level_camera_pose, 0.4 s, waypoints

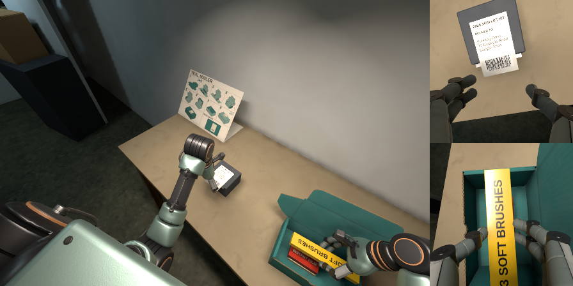R 333 625 139, -31 93 20, 55 0 83, 35, tips 0 -27 145, 12 25 146, -12 25 147. L -27 615 397, 8 98 16, 51 10 -86, 74, tips 0 46 146, 12 -45 146, -12 -45 147. Base. Camera 750, 0 71 70, 100 0 0
R583656285469593520555500583035t500500500i500500500m500500500 L493654349508598516551510414074t500500500i500500500m500500500 B500500500

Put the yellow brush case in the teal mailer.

R583657285469593521554500584020t500509498i500493499m500493498 L493654349508598516551510414075i500500501m500499500
